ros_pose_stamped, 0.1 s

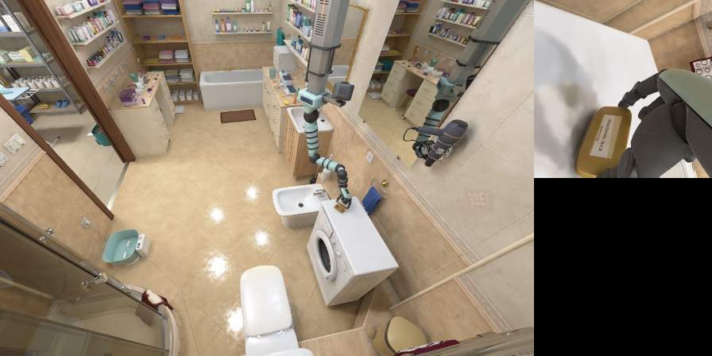R 532 -135 61, 2 -43 -90, 100 -8 6, 54, tips 15 1 125, 25 94 126, 5 44 63, -12 42 56, -28 40 51. Base. Camera 842 -1228 1356, -51 47 -72, 67 75 2
pose: {position: {x: 0.5316, y: -0.1350, z: 0.0612}, orientation: {x: 0.720, y: 0.658, z: -0.140, w: 0.172}}
gripper: {position: 0.0536}
thumb: {thumb_x: 0.0147, thumb_y: 0.0005, thumb_z: 0.1248}
index: {index_x: 0.0248, index_y: 0.0938, index_z: 0.1261}
middle: {middle_x: 0.0050, middle_y: 0.0444, middle_z: 0.0626}
ring: {ring_x: -0.0117, ring_y: 0.0419, ring_z: 0.0561}
little: {little_x: -0.0276, little_y: 0.0396, little_z: 0.0513}
base: {forward: 0.0000, left: 0.0000, turn_left: 0.000}

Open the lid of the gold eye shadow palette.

pose: {position: {x: 0.5318, y: -0.1296, z: 0.0627}, orientation: {x: 0.702, y: 0.643, z: -0.197, w: 0.233}}
gripper: {position: 0.0380}
thumb: {thumb_x: 0.0156, thumb_y: 0.0119, thumb_z: 0.1256}
index: {index_x: 0.0238, index_y: 0.0836, index_z: 0.1269}
middle: {middle_x: 0.0050, middle_y: 0.0444, middle_z: 0.0625}
ring: {ring_x: -0.0115, ring_y: 0.0412, ring_z: 0.0564}
little: {little_x: -0.0274, little_y: 0.0397, little_z: 0.0512}
base: {forward: -0.0001, left: -0.0002, turn_left: 0.000}
